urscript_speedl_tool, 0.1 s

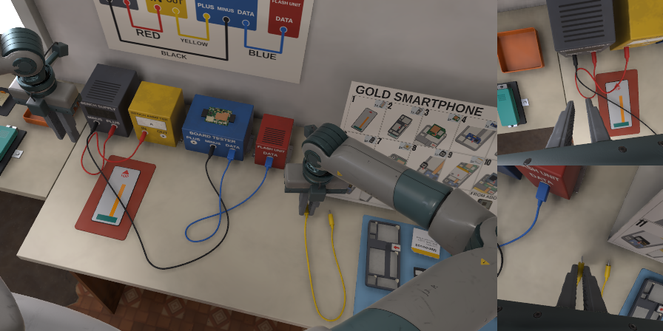R 158 931 467, 0 100 0, 100 0 -1, 11. L -406 850 615, 0 100 0, 97 0 -22, 23. Base. Camera 985, 2 85 53, 100 -2 0

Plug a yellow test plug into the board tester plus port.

speedl(in_tool([0.078, -0.203, -0.090, -0.01, 0.02, 0.14]), a=5) # right
rq_move(255) # right
speedl(in_tool([0.000, 0.000, 0.000, 0.00, 0.00, 0.00]), a=5) # left
rq_move(210) # left
set_base([0.000, 0.000, 0.00])
